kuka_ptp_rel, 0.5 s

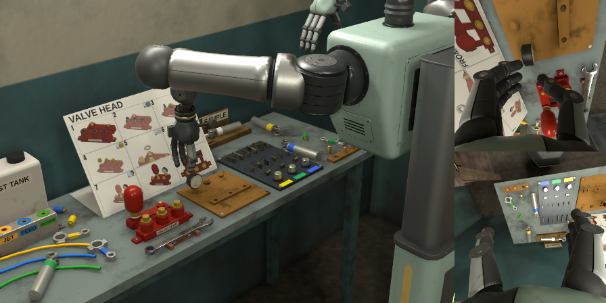R joints 151 36 -132 110 -75 43 62, 476 -241 395, 0 0 -100, 0 100 0, 126, tips 0 -75 145, 23 74 147, 0 74 147, -23 74 147. L joints 97 42 -109 96 -72 1 129, 557 242 107, 5 -1 -100, -96 27 -5, 25, tips 0 22 144, 23 -21 146, 0 -21 146, -23 -23 146. Torso joints 783. Base. Camera -693 1105 873, 70 -57 -43, -64 -77 -3

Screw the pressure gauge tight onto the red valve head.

R: PTP_REL {A1 -0.01, A2 0.07, A3 0.01, A4 0.10, A5 0.03, A6 -0.07, A7 0.06}
L: PTP_REL {A1 -2.76, A2 -2.78, A3 1.34, A4 -1.03, A5 0.12, A6 -2.58, A7 11.92}
L: GRIP(29.4)
